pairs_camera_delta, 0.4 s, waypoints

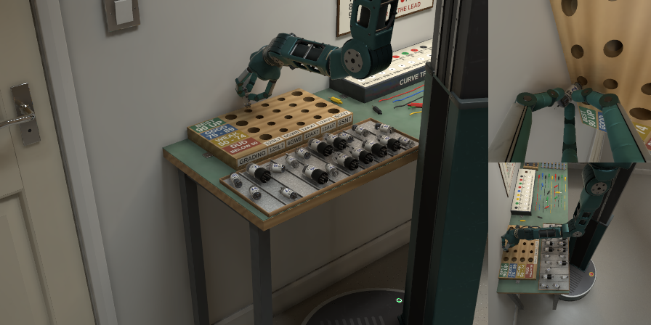R 12 -195 1889, -42 59 69, -12 71 -69, 17, tips 0 -19 153, 11 6 149, -16 9 152. Base. Camera 859, -4 -87 -49

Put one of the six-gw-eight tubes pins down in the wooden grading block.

position x=+0 y=+3 z=-1 rotation rx=+0.2 ry=+0.1 rz=-0.3 grip=-13 thumb thumb_x=+0 thumb_y=+3 thumb_z=-1 index index_x=+2 index_y=+1 index_z=+1 middle middle_x=+5 middle_y=-2 middle_z=-2 | base forward=+0 left=+0 turn_left=+0.0
